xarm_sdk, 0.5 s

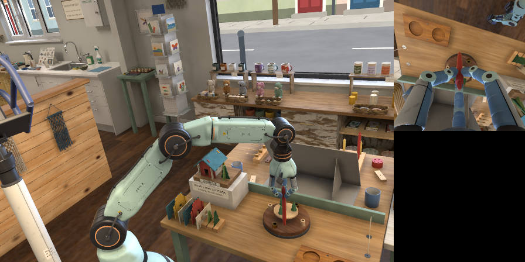R -368 -514 252, 0 0 -100, 100 -3 0, 8, tips 0 -12 146, 11 6 145, -10 5 145. Base. Camera -927 291 987, 71 -57 -42, -67 -73 -14
arm.set_servo_cartesian([-367.5, -513.6, 252.3, 180.0, 0.1, 88.3])
arm.set_gripper_position(47)
arm.move_thumb(0.0, -11.6, 145.5)
arm.move_index(10.7, 6.1, 145.2)
arm.move_middle(-10.5, 5.5, 145.4)
base.move(0.0, 0.0, 0.0)

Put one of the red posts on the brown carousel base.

arm.set_servo_cartesian([-365.9, -514.0, 252.8, 180.0, 0.1, 88.3])
arm.set_gripper_position(0)
arm.move_thumb(0.0, 2.5, 137.5)
arm.move_index(-7.4, -3.7, 133.2)
arm.move_middle(7.6, -5.5, 133.4)
base.move(-98.3, -30.2, 11.0)
